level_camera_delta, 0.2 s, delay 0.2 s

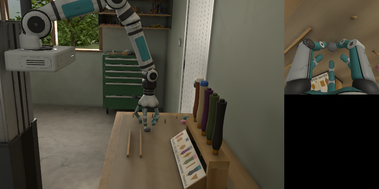R 45 500 1235, -1 100 -5, 100 1 1, 56, tips 0 -36 146, 34 -11 146, 21 29 146, -21 29 147, -34 -11 146. Base. Camera 1418, 1 27 96, 100 -3 0

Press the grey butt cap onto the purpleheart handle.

R500505500500500500499t500501500i499500500m500500500r500499500l500500500 B500500500
